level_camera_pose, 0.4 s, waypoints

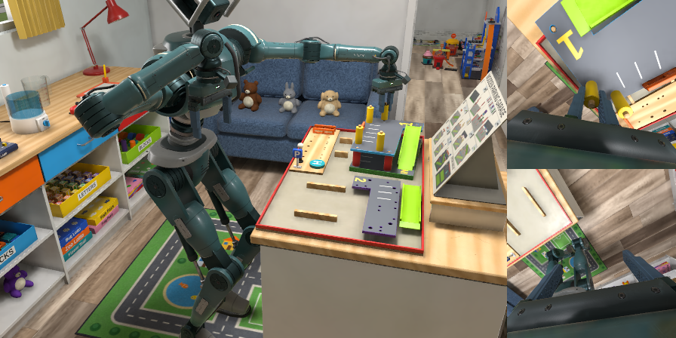R -119 453 1127, -1 100 0, -58 -1 -81, 110. L 495 652 1748, 1 100 -1, -93 1 -38, 24. Base. Camera 800, -1 46 89, 100 3 0
R470613532499600500442499419110 L624663687501600499407501462024 B500500500

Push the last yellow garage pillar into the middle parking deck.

L624666687501600499407501462000
